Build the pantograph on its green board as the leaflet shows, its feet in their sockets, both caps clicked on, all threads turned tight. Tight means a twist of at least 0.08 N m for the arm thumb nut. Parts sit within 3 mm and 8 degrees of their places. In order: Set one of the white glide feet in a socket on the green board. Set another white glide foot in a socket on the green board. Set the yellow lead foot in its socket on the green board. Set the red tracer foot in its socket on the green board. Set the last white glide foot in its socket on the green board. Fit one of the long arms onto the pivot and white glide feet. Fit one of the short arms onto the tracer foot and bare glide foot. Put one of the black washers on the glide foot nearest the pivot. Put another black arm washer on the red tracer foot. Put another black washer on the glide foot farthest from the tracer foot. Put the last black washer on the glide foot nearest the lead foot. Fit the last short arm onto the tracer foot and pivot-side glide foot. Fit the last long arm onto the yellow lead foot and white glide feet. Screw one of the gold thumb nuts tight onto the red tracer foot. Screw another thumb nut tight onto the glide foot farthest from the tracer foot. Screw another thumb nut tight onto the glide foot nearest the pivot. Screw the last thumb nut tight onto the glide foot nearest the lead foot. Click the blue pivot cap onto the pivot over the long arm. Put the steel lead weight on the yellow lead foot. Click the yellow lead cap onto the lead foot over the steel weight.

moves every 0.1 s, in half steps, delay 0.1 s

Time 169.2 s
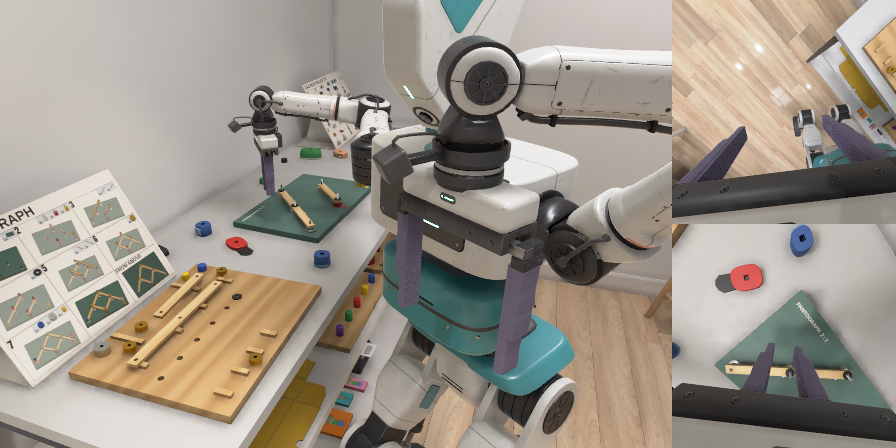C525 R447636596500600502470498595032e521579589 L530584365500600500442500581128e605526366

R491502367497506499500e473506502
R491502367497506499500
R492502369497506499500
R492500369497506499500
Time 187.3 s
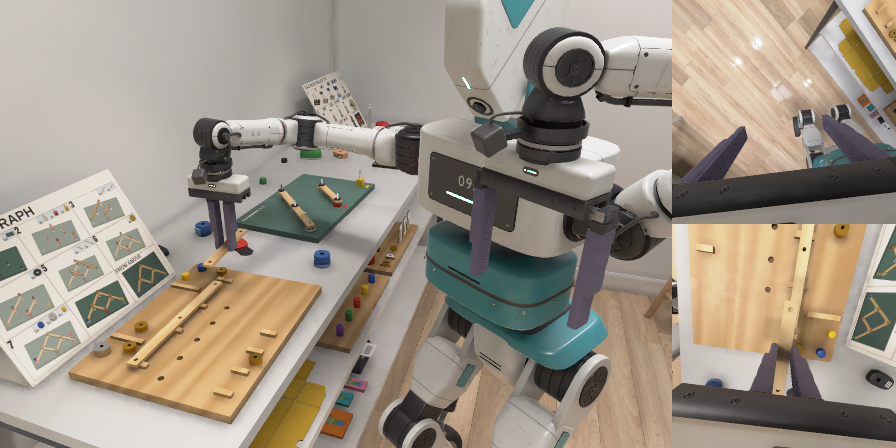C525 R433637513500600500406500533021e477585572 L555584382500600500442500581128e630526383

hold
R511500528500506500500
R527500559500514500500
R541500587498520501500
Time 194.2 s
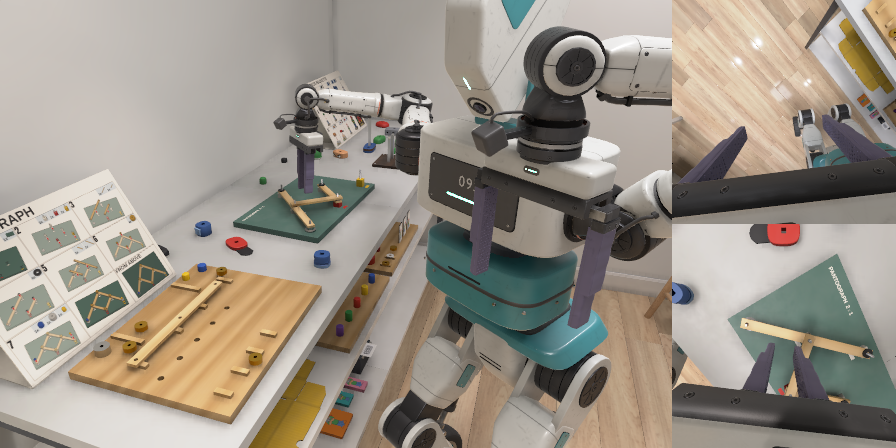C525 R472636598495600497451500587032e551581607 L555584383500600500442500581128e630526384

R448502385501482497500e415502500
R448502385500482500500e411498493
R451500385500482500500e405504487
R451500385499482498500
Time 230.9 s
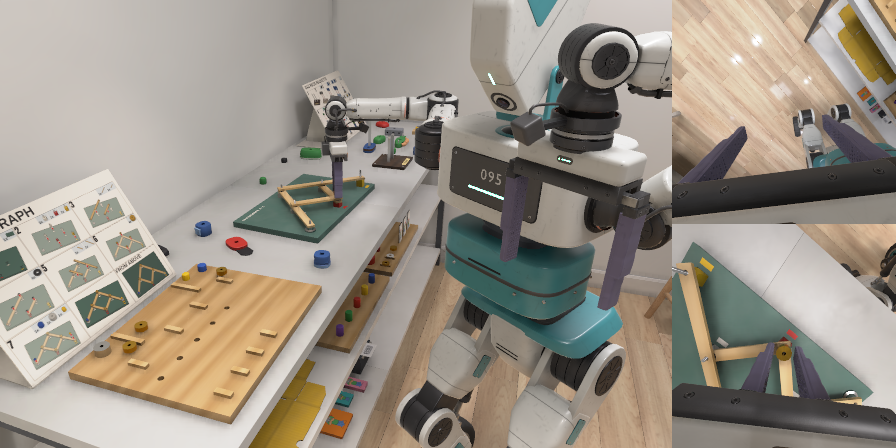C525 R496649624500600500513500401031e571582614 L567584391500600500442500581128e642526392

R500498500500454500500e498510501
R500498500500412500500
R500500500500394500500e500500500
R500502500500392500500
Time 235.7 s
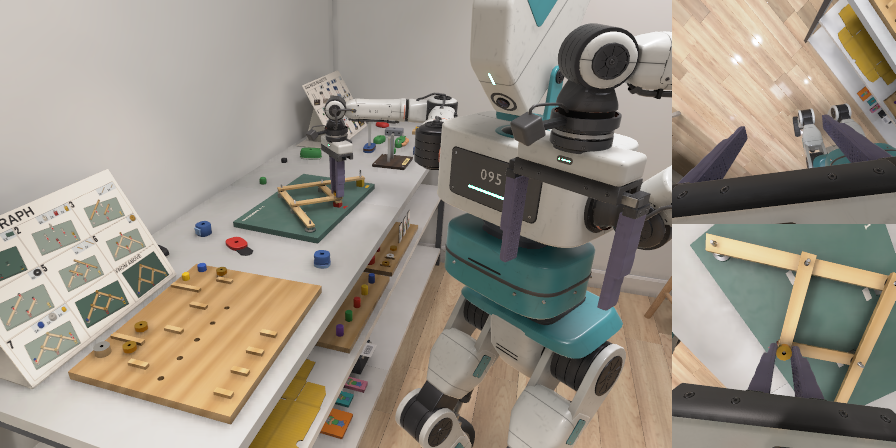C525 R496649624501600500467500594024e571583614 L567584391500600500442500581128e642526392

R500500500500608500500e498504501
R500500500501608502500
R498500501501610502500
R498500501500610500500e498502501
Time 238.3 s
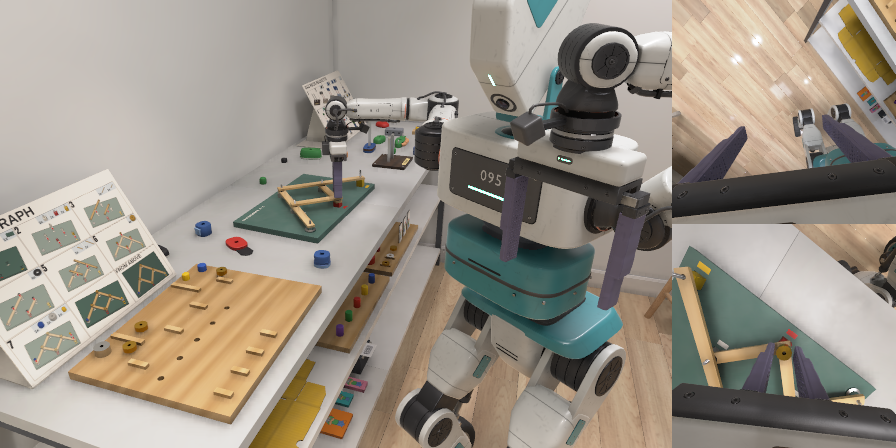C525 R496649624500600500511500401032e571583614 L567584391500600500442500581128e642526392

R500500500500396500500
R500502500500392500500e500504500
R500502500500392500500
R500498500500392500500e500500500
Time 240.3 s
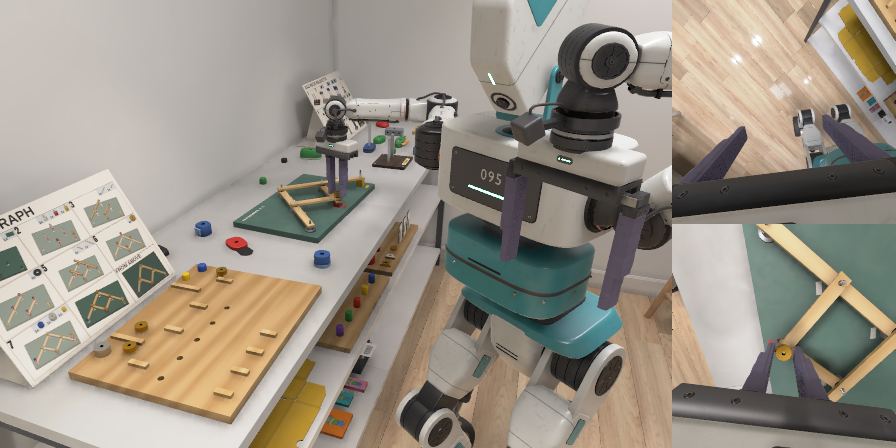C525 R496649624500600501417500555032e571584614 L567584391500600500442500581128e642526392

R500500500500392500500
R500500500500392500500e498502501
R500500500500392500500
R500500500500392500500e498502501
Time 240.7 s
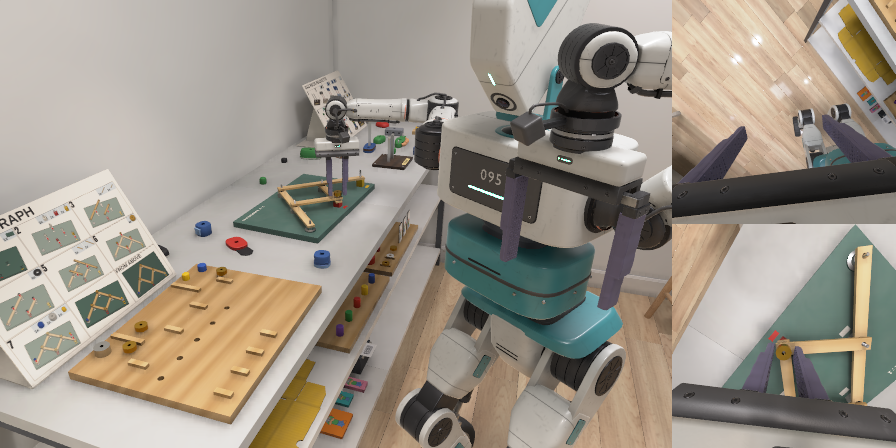C525 R496649624500600500403500477032e571584614 L567584391500600500442500581128e642526392

R500500500502392499500
R500500500502398499467e498502501
R500500500499436498500
hold
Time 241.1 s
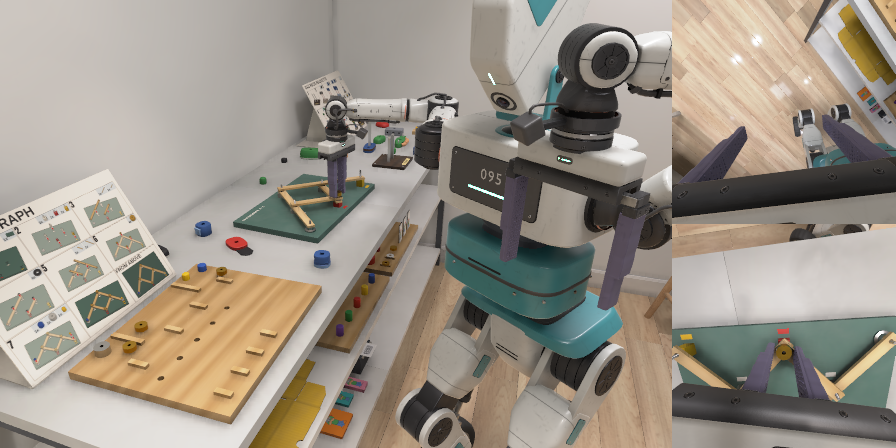C525 R496649624500600501449500414032e571584614 L567584391500600500442500581128e642526392

R500500500500498500500
hold
hold
R500500500500508500500
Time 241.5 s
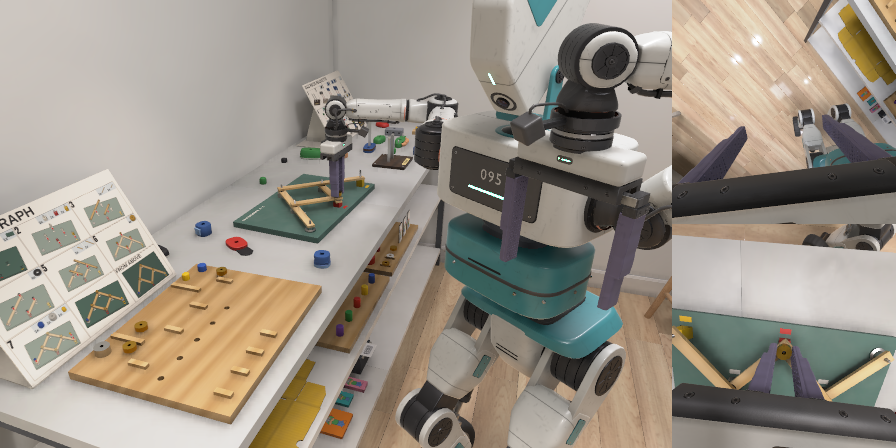C525 R496649624500600500458500409024e571584614 L567584391500600500442500581128e642526392

R500500500500546500500
R500500500500586500500e498500501
R500500500500606500500
R500500500500610500500e498502501
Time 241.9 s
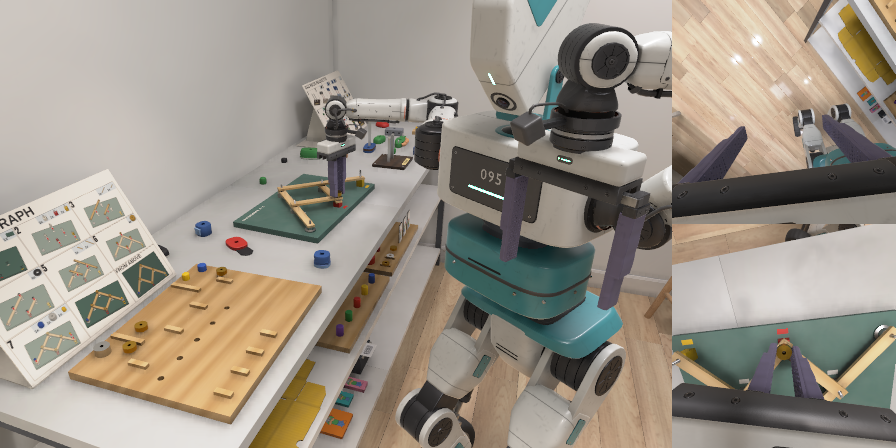C525 R496649624500600500430500429024e571584614 L567584391500600500442500581128e642526392

R500500500500608500500
R500500500500608500500e501504502
R500500500500610500500
R500500500500610500500e498502501
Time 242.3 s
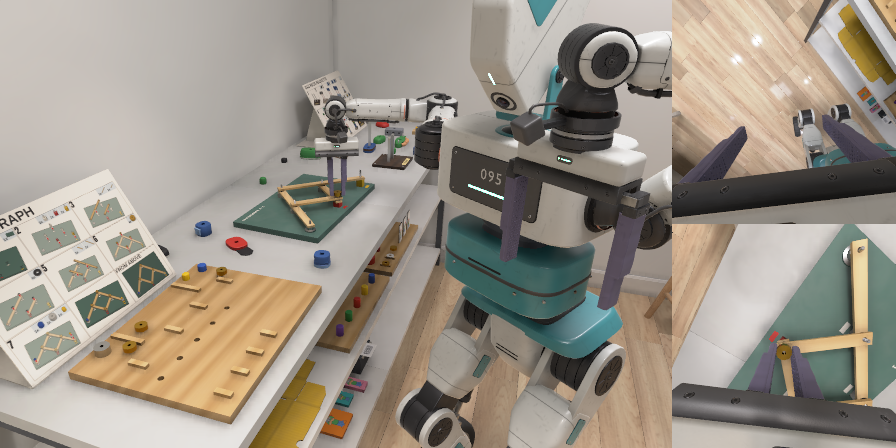C525 R496649624500600500400500503024e570584614 L567584391500600500442500581128e642526392

R500500500500610500500
R500500500501610502500e500500500
R499500498501608502500
R499500498501608502500e500500500
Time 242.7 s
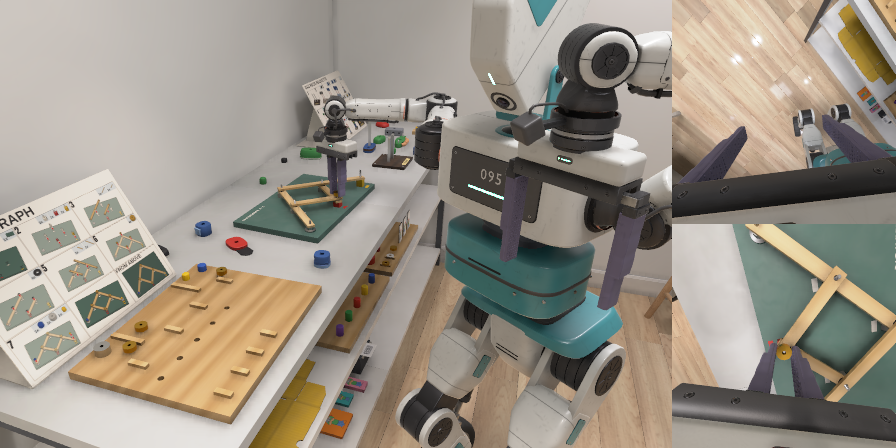C525 R496649624501600500435500576024e570584614 L567584391500600500442500581128e642526392

R500500500500610500500
R500500500498610501500e498506501
R500500500500608500500
R500500500501608502500e500502500
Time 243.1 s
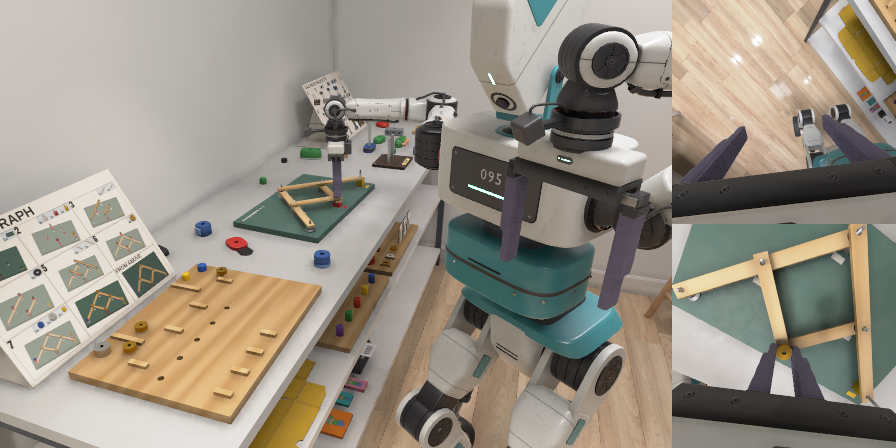C525 R496649624501600500513500599024e570584614 L567584391500600500442500581128e642526392

R500500500501610502500
R498500501500610500500e500498500
R498500501500608500500
R498500501500608500500e504502500
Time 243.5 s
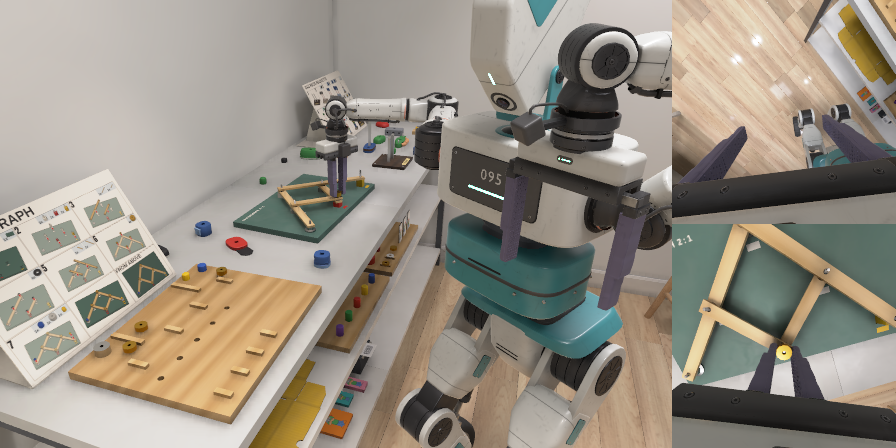C525 R496649624500600499582500558024e571583614 L567584391500600500442500581128e642526392

R500502500501610502500
R500502500500610500500e500502500
R500502500500610500500
R498502501500610500500e500500500
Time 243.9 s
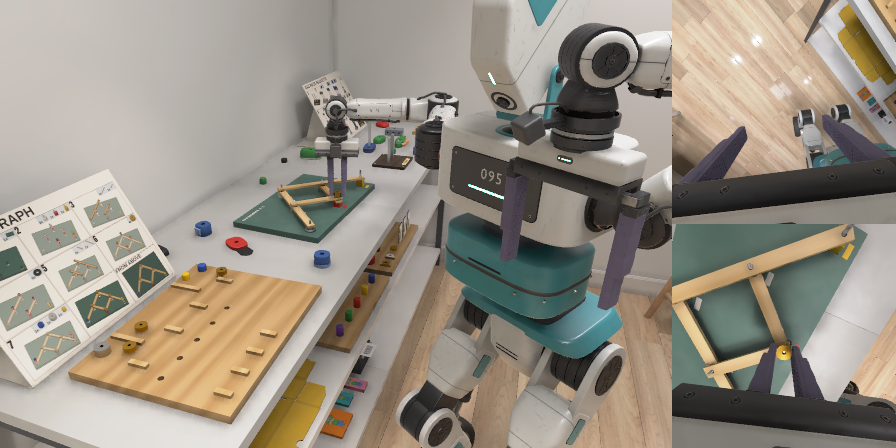C525 R496649624500600500598500479024e571583614 L567584391500600500442500581128e642526392

R500502500500608500500
R500502500500602500500e500500500
R500502500500570500500
R500502500500536500500
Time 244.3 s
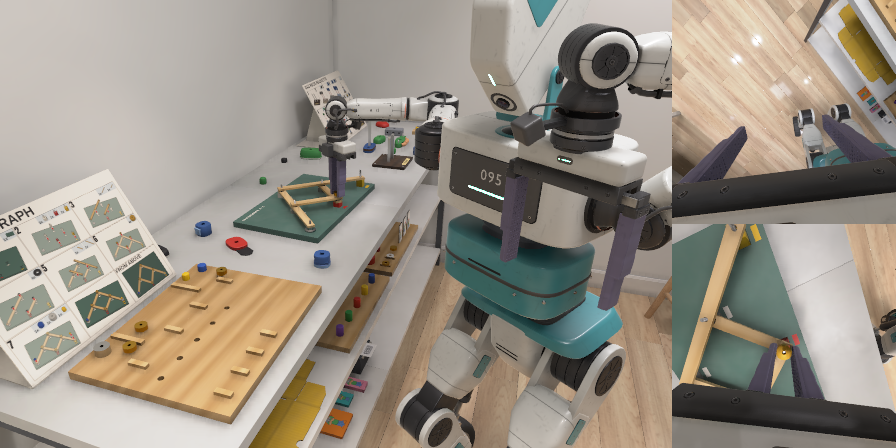C525 R496649624500600500552500415024e571583614 L567584391500600500442500581128e642526392

R500502500500520500500
R500502500500518500500
R500502500500516500500
R500502500500516500500e498508501
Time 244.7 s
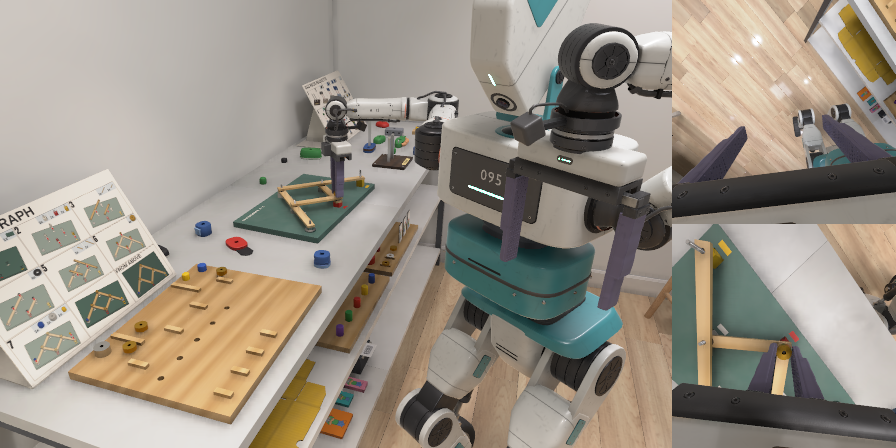C525 R496649624500600500532500405024e571582614 L567584391500600500442500581128e642526392

R500502500500516500500
R500502500500516500500
R500502500500518500500
R500502500500518500500
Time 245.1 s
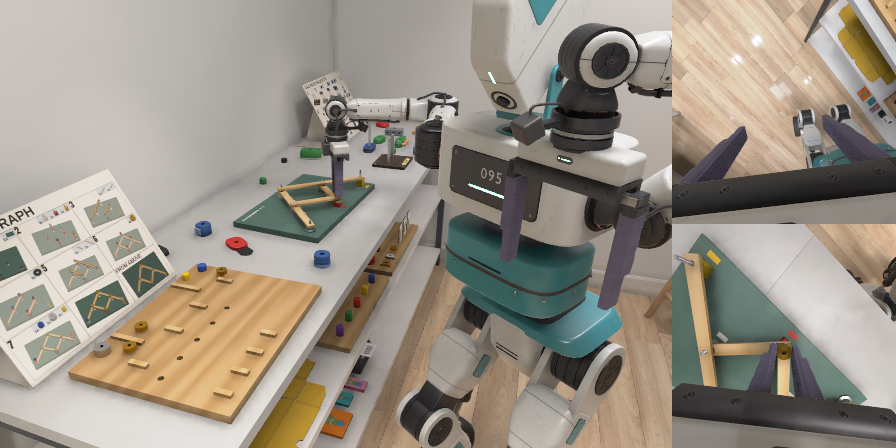C525 R496649624500600500520500402024e571583614 L567584391500600500442500581128e642526392

R500502500500516500500e499466498
R500502500500514500500e493406492
R500500500500514500500e485386486
hold
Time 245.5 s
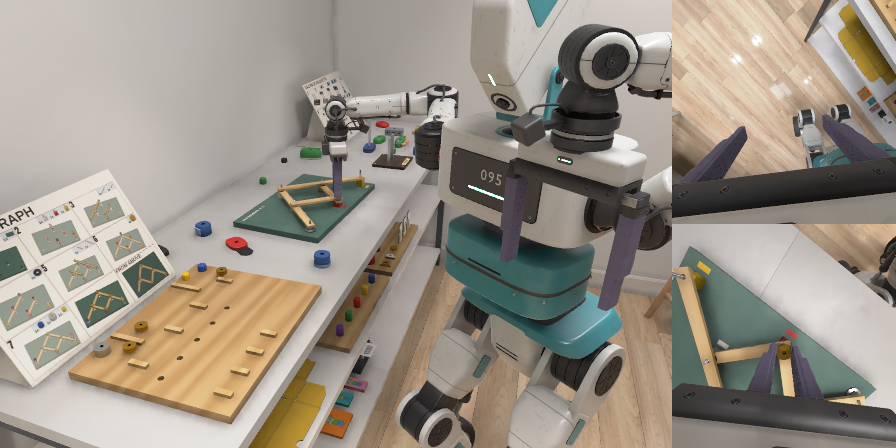C525 R496649624500600500508500400024e570574613 L567584391500600500442500581128e642526392

Re495478496
hold
hold
R500500500500500500510
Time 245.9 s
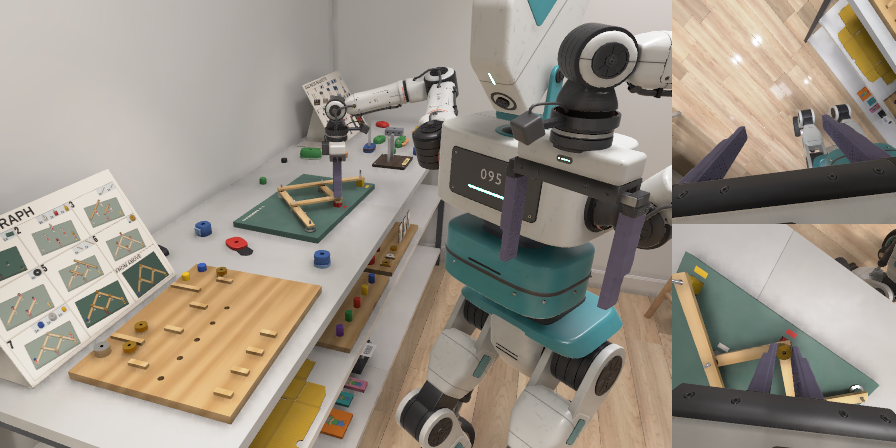C525 R496649624500600500504500400024e569565612 L567584391500600500442500581128e642526392

R500500500500500500508
hold
hold
hold
hold
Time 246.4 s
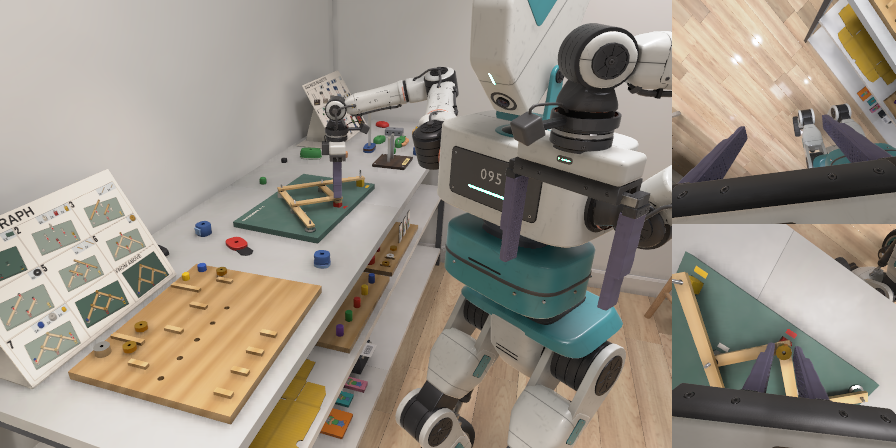C525 R496649624500600500504500400032e569565612 L567584391500600500442500581128e642526392

R500500500500484500500
R500500500500444500500
R500500500500412500500e504516502
R500500500500400500500
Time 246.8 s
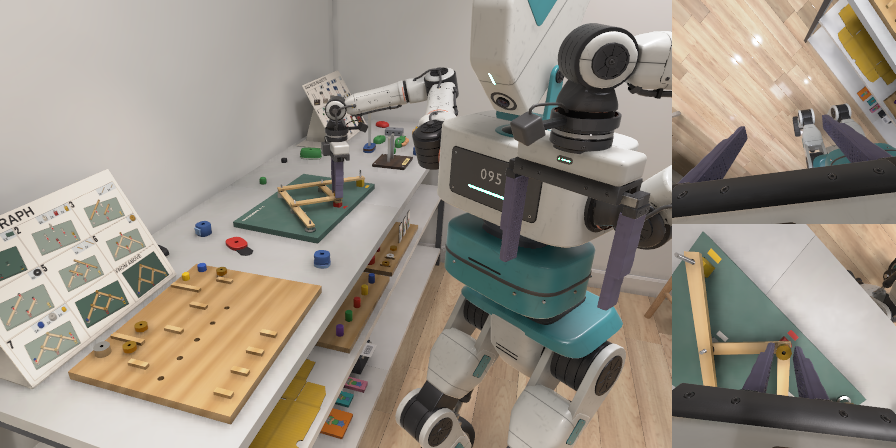C525 R496649624500600500532500405032e569565612 L567584391500600500442500581128e642526392

R500500500500396500500e502518503
R501500502500396500500
R500502500500396500500e502516503
R500502500500396500500
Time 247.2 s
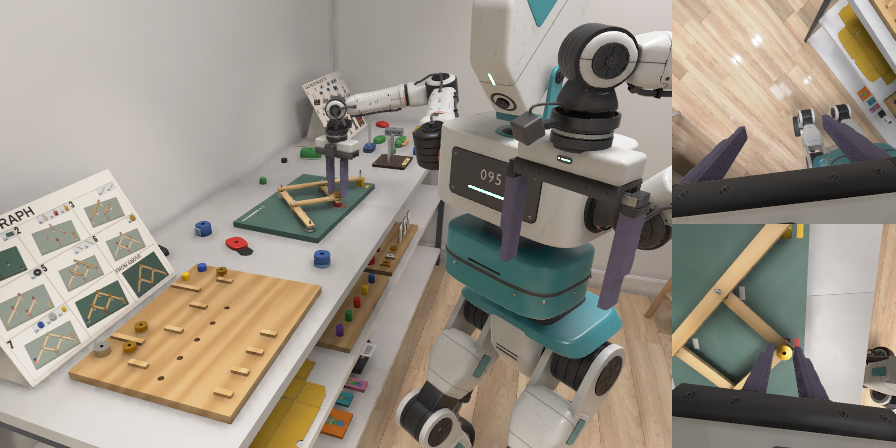C525 R496649624500600500589500455032e570569612 L567584391500600500442500581128e642526392

R500500500500398500500e499514503
R500500500500398500500
R500500500500396500500e501512502
R500500500500396500500
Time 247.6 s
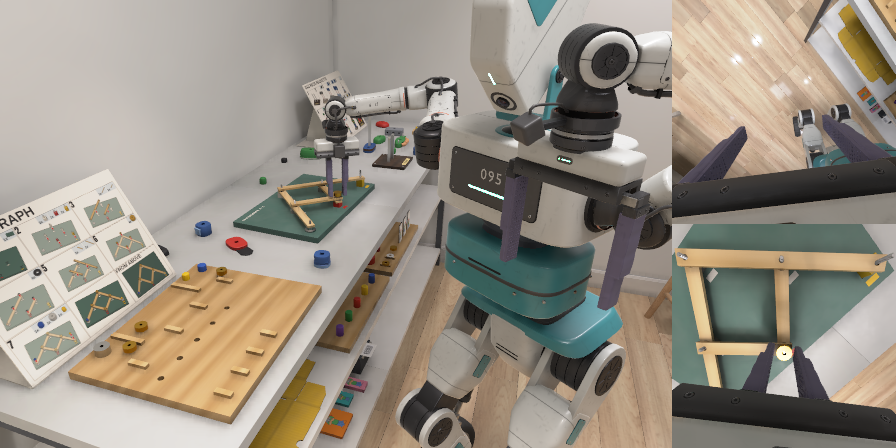C525 R496649624500600499595500531032e570572613 L567584391500600500442500581128e642526392

R500500500500398500500e501514502
R500500500501398502500
R500500500500396500500
R500500500500396500500e503508501
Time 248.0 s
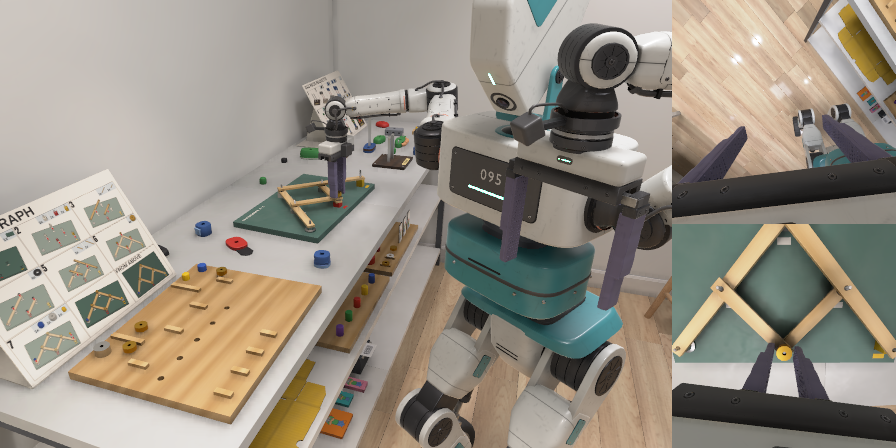C525 R496649624500600500545500589032e570574613 L567584391500600500442500581128e642526392

R500500500500414500468
R501500502500454500500
R500500500500486500500
hold
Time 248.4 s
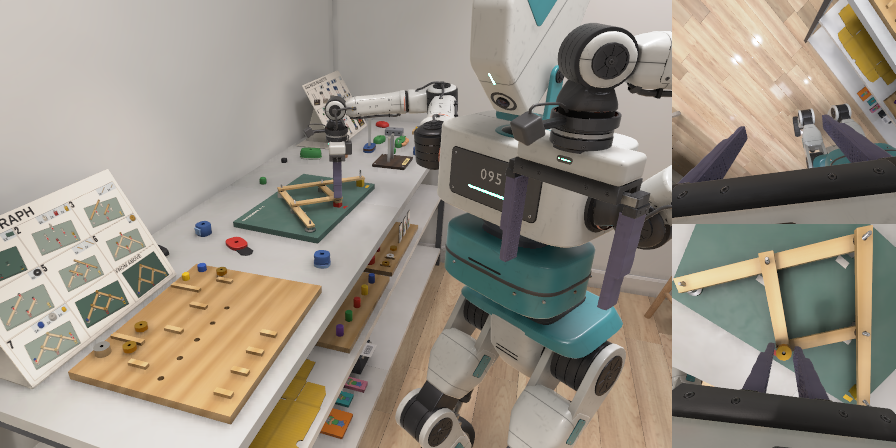C525 R496649624500600500496500600032e570575613 L567584391500600500442500581128e642526392

hold
hold
hold
hold
hold
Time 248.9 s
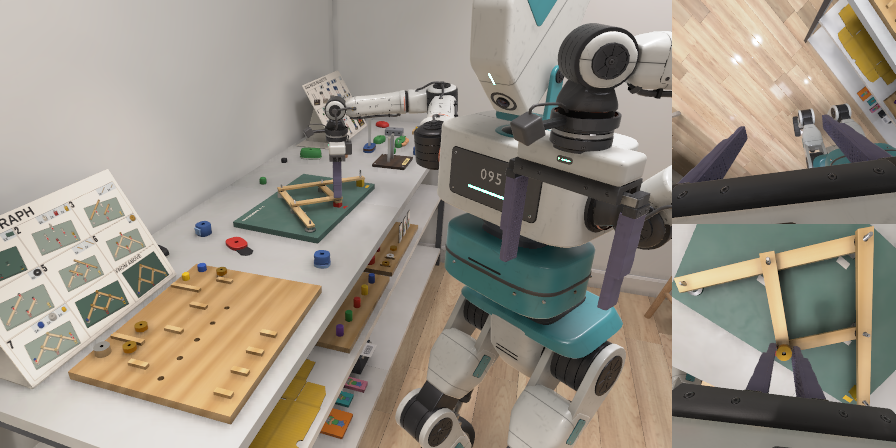C525 R496649624500600500496500600025e570575613 L567584391500600500442500581128e642526392

hold
R500500500500518500500
R500500500500562500500e500500500
R500500500500600500500
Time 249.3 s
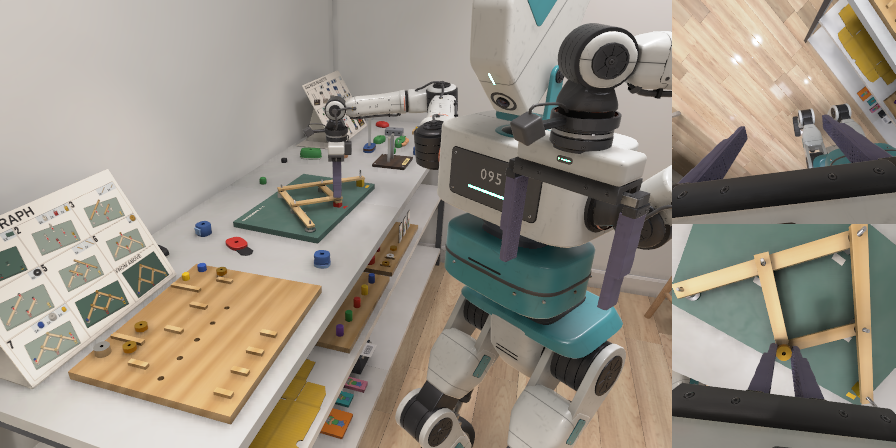C525 R496649624500600500508500600024e570575613 L567584391500600500442500581128e642526392

R500500500500614500500e497490499
R500500500500614500500
R500500500500614500500e497492499
R500500500500616500500
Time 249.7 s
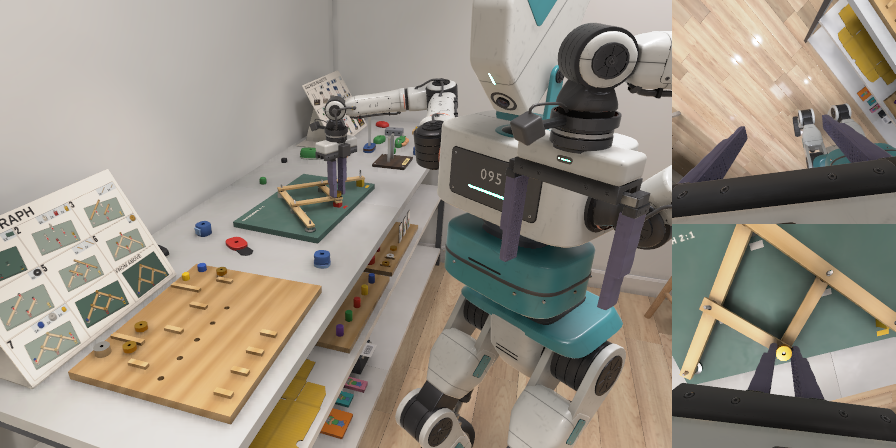C525 R496649624500600500580500560024e570573613 L567584391500600500442500581128e642526392

R500500500500616500500e499490498
R500500500500596500500
R499500498500552500500
hold
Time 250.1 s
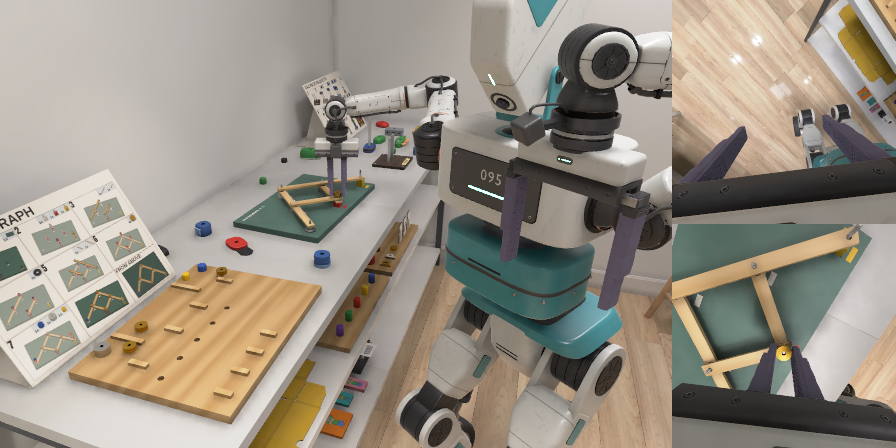C525 R496649624500600500599500489024e570571613 L567584391500600500442500581128e642526392

hold
R500500500498528501500
R500500500498556501500e500498500
R500500500500566500500
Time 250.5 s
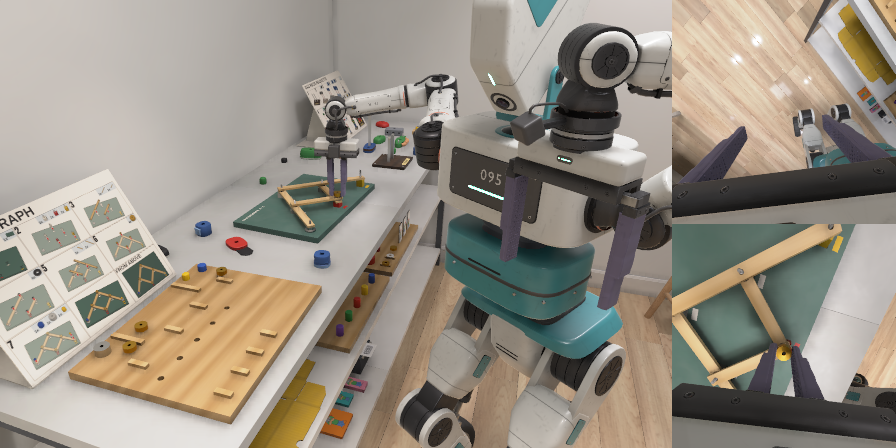C525 R496649624500600500596500472024e570570613 L567584391500600500442500581128e642526392

R499500498500566500500
R499500498500564500500e499492498
R500500500500566500500
R500500500500566500500e499492498
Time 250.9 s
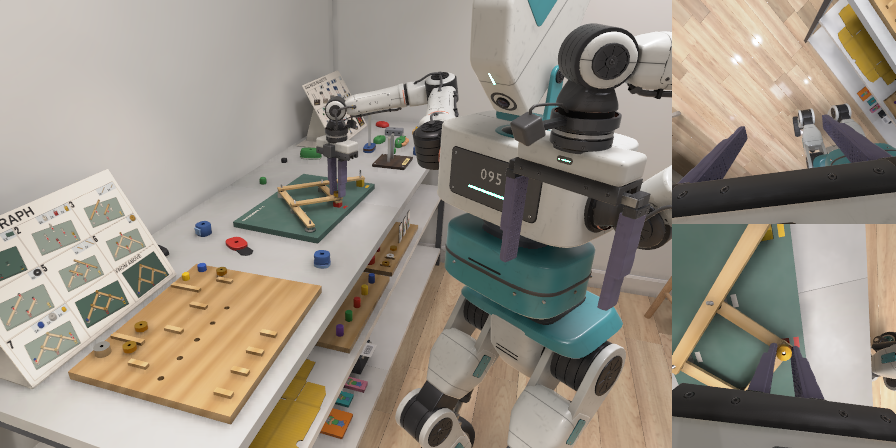C525 R496649624500600500571500430024e569568612 L567584391500600500442500581128e642526392

R500500500500566500500
R500500500500566500500e497494499
R501500502500564500500
R500500500500488500500
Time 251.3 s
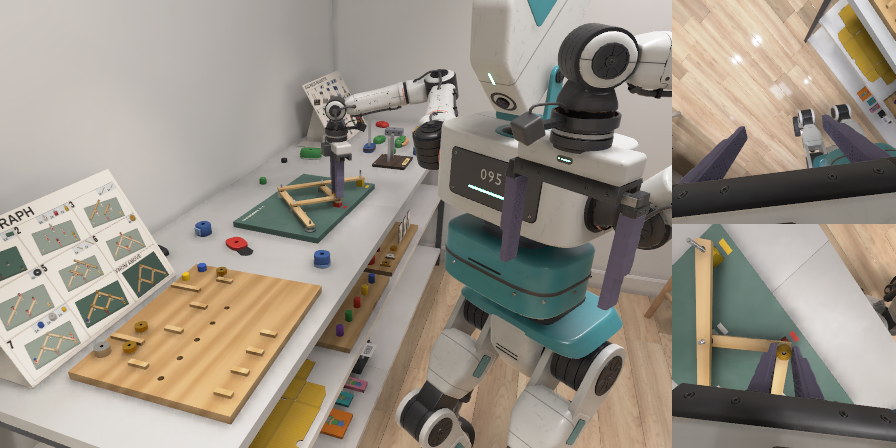C525 R496649624500600500529500404025e569566612 L567584391500600500442500581128e642526392

hold
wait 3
R500500500500500500511
hold
hold
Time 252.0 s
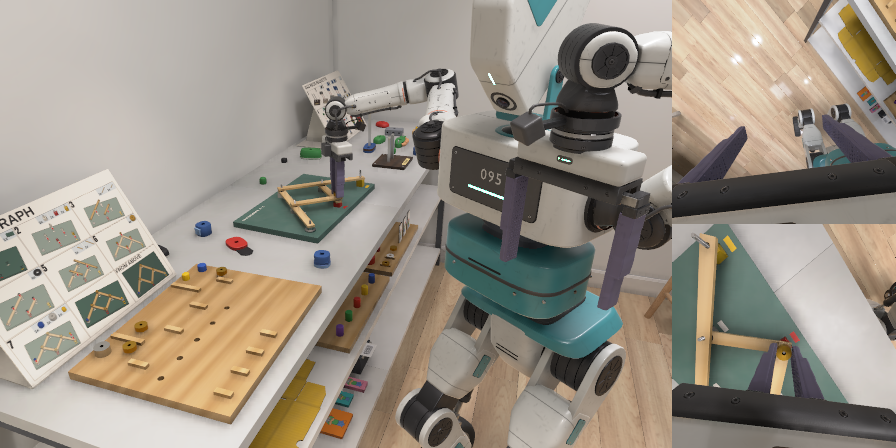C525 R496649624500600500539500408024e569566612 L567584391500600500442500581128e642526392

hold
R500496500500498500500
R499474498500490500500
R497450495500480500500
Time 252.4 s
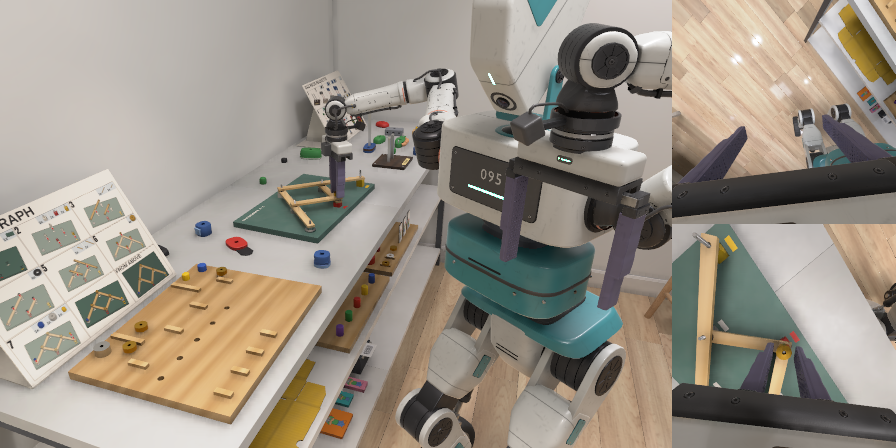C525 R496648624500600500541500409035e569566612 L567584391500600500442500581128e642526392

R489442472500456500500e499492498
R477448448500434500500e485498502
R464468421500426500500e471502505
R454490400499426498500e452506509
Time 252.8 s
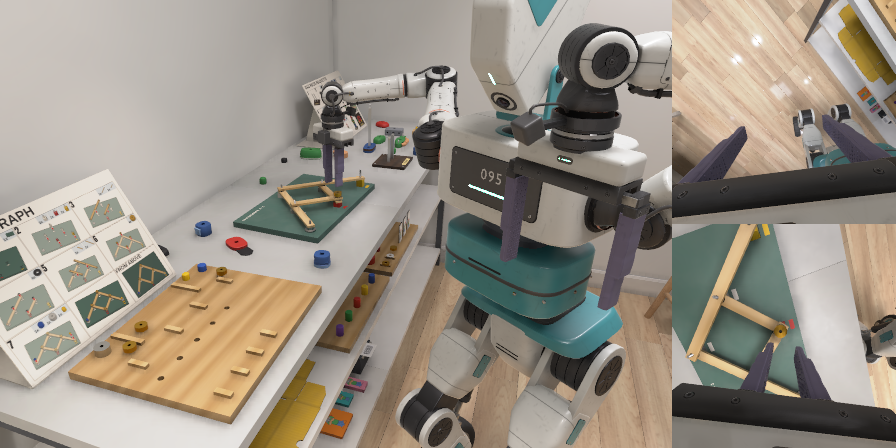C525 R492637616499600500572501430035e568564611 L567584391500600500442500581128e642526392

R449500391499426498500e437512511
R449500391500424500500
R452500392500424500500
R451502390498426501500
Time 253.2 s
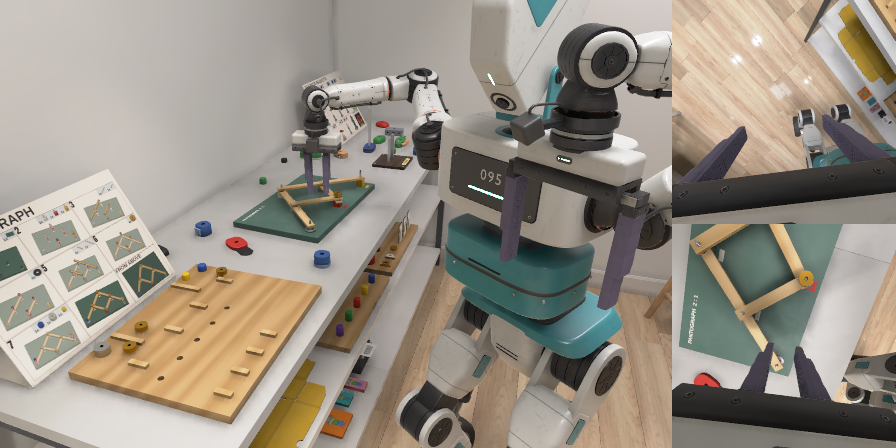C525 R482636592500600501598500481035e556566613 L567584391500600500442500581128e642526392

R449502391498426501500e405526495
R451500390498426501500e398534487
R451500390498426501500e395536477
R450500393500426500500
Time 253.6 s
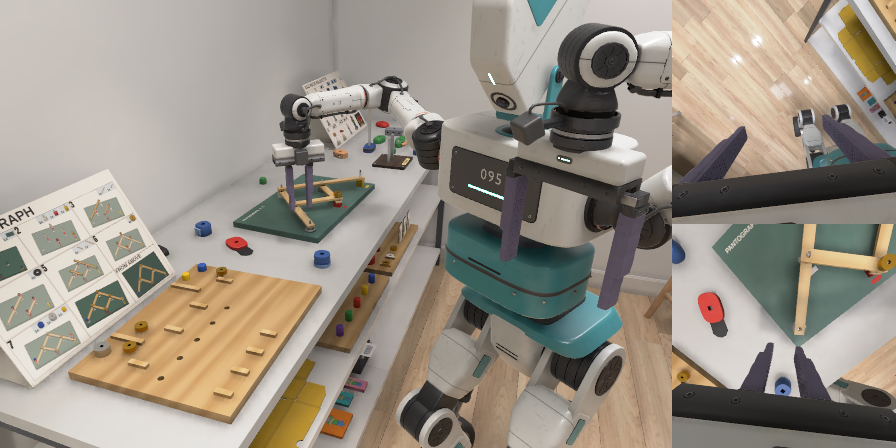C525 R471636568500600500593500538035e535571612 L567584391500600500442500581128e642526392

R449500391500424500500
R449500391498424501500
R451500390498426501500
R451502390500426500500
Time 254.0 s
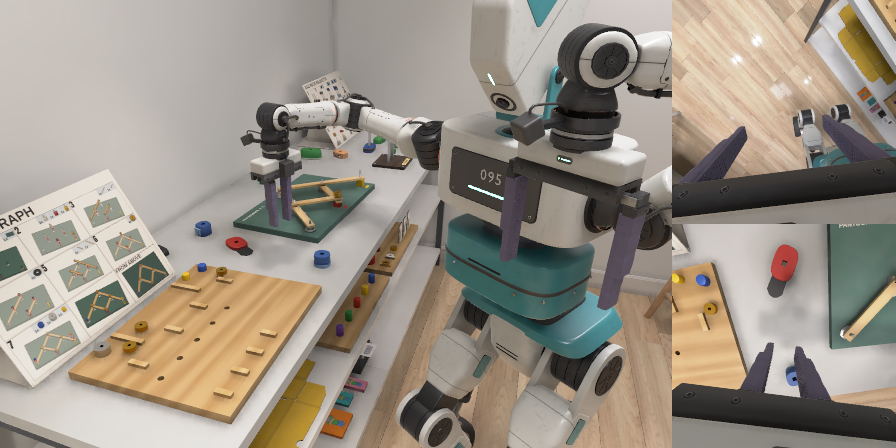C525 R460636544500600500557500582035e510581602 L567584391500600500442500581128e642526392

R449502391500426500500e411542408
R451500390498426501500
R451498390499424503500
R451502390499424503500e444508398
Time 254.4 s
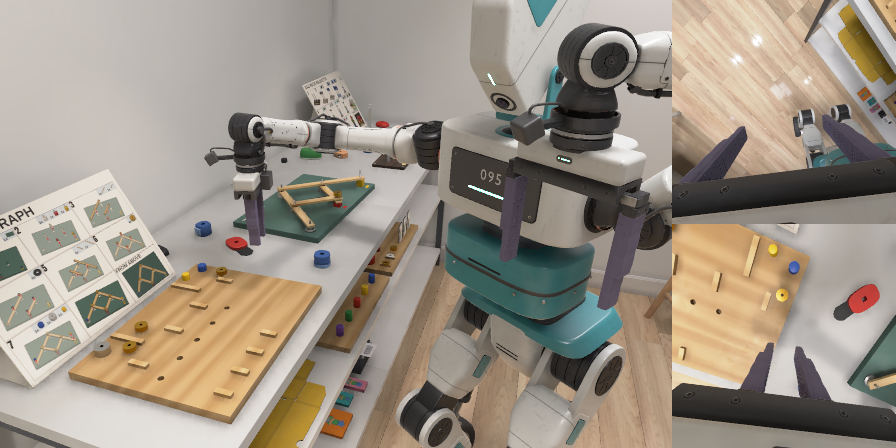C525 R449636520501600500503500600035e490590582 L567584391500600500442500581128e642526392

R449502391498424501500e454496395
R449500391498424501500e461484391
R449500391499426503500e471474392
R447500392498426504500e478474386
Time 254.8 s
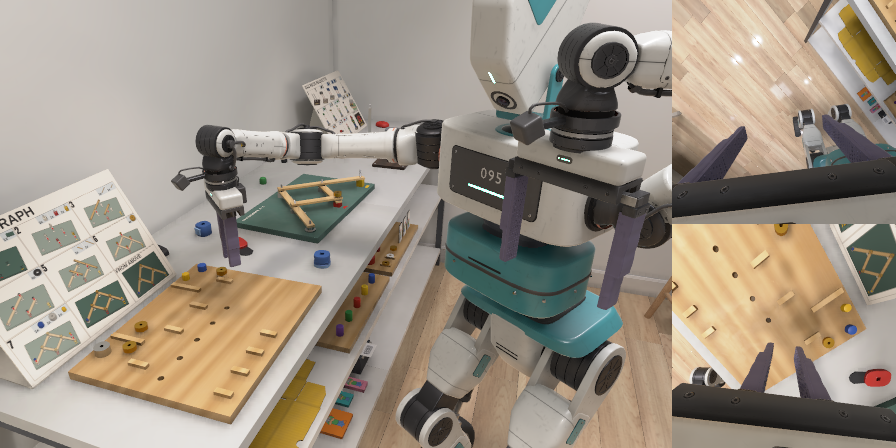C525 R438636495502600501448500585035e479590558 L567584391500600500442500581128e642525392

R449500395497428502500
R454500404499434503500
R465500428499450503500
R476500454498468504500
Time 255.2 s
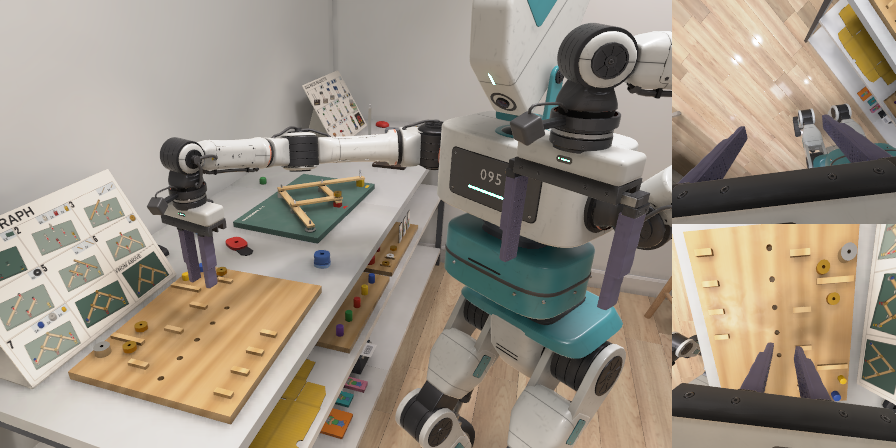C525 R428636473501600501412501548035e477585531 L567584391500600500442500581128e642526392

R484502479498484504500
hold
hold
hold
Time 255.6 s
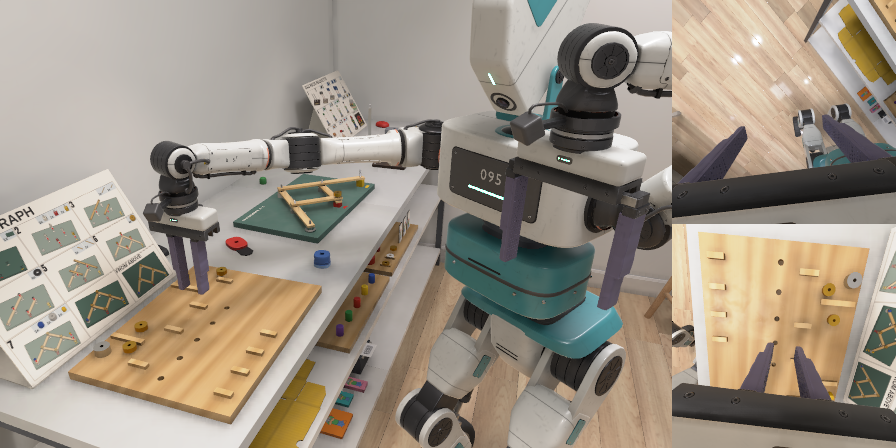C525 R426636469500600500408500538035e478583522 L567584391500600500442500581128e642526392

R500500500
hold
B504500500
B516500500
B531500500
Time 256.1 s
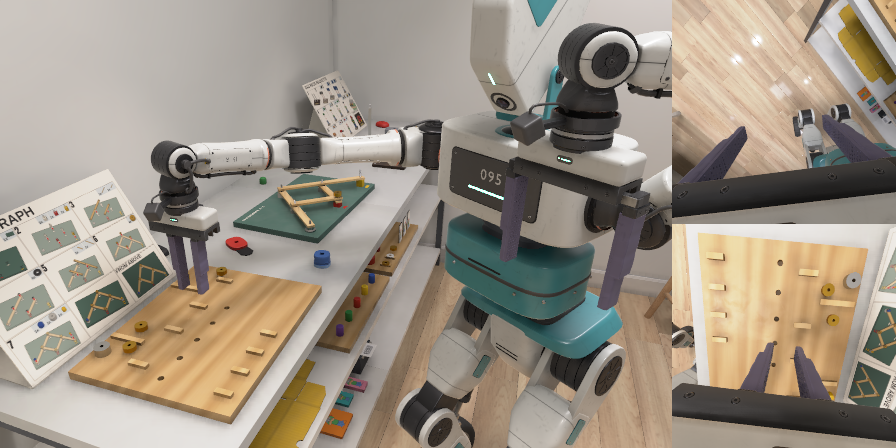C525 R426636469500600500408500539035e477583522 L567584391500600500442500581128e641526392

B545500500
B552500501
B553500501
B548500500
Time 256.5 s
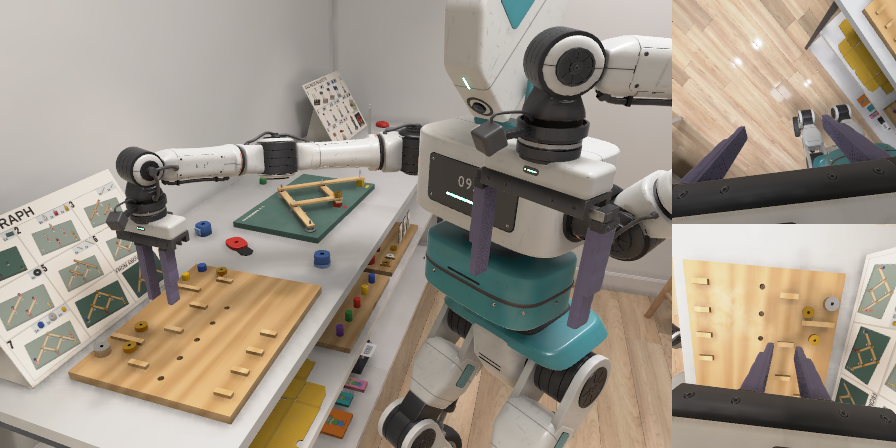C525 R411636459500600500408500539035e463583512 L552584380500600500442500581128e627526382

B537500500
B522500500
R503496501
hold
